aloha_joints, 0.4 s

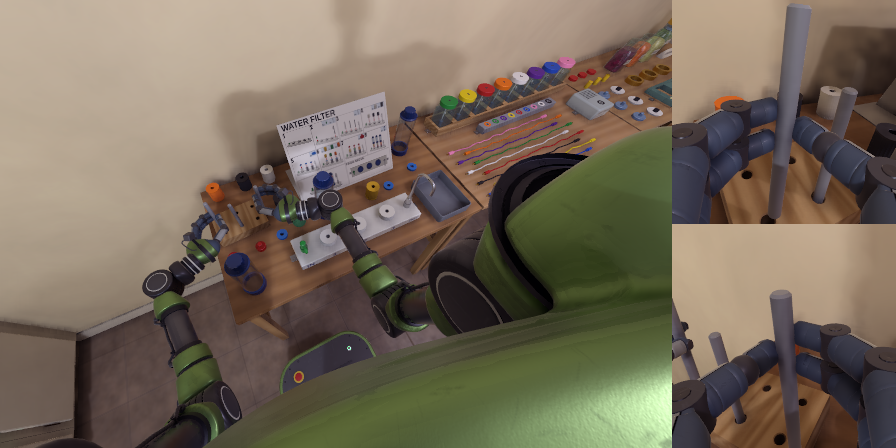R joints -1 3 91 85 -73 8, 633 -30 179, 83 55 -7, 55 -83 0, 6, tips 0 -11 145, 12 13 147, -12 13 147. L joints 9 2 87 87 -76 3, 639 125 146, 90 -44 -9, -44 -90 0, 7, tips 0 13 145, 12 -11 147, -12 -11 146. Torso joints 661. Base. Camera 94 -29 830, 45 -23 -87, -45 -89 0
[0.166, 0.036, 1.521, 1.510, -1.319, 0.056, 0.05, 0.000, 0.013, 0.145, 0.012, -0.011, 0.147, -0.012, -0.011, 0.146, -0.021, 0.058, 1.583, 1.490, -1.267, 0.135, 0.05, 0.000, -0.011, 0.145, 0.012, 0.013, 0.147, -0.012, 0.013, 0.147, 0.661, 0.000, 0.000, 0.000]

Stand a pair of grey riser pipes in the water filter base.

[0.042, 0.022, 1.829, 1.332, -1.418, 0.465, 0.00, 0.000, 0.001, 0.139, 0.012, 0.000, 0.143, -0.012, -0.002, 0.142, 0.215, -0.103, 1.851, 1.489, -1.408, 0.248, 0.00, 0.000, 0.002, 0.140, 0.012, 0.003, 0.143, -0.012, 0.002, 0.143, 0.661, 0.000, 0.000, 0.000]
